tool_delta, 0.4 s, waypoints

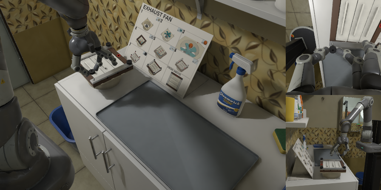R -221 644 792, 5 100 4, 76 -7 65, 21, tips 0 -25 175, 30 96 176, 0 19 177, -30 94 176. Camera 809, -1 71 70, 100 2 0

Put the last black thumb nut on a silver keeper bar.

R501500507500500500485t500503499i500500500m500494498r500500500
